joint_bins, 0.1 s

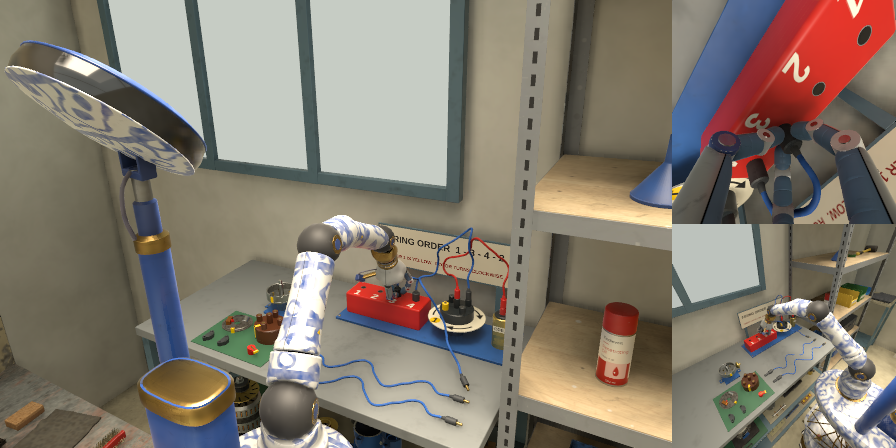R joints -19 41 -17 76 17 37 -10, 720 103 96, 47 6 -88, 87 13 48, 13, tips 0 -8 143, 14 9 145, -16 8 146. Torso joints 479. Base. Camera -582 -553 879, 78 52 -36, 53 -84 -5

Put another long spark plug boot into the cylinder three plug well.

128 128 128 128 128 128 128 30 128 128 128 128 128 128 128 128 128 128 128 128 128
